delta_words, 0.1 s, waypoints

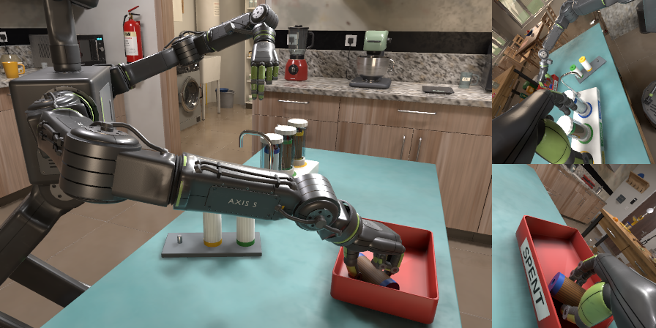R 223 408 538, 18 98 6, 92 -19 34, 30, tips 15 22 124, 24 66 125, 6 67 125, -10 43 56, -22 41 51. L 34 175 1049, 0 100 -1, 4 1 100, 74, tips 16 -3 124, 24 -91 126, 6 -91 125, -10 -40 66, -22 -39 60. Base. Camera 432, 0 35 94, 100 -1 0

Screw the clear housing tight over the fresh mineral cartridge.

R right 0 close 14t500503500i500499499m499498499r501499500l500500500 L right 0 tipaway 0 open 1m500499500r500500500l500500500 B500500500
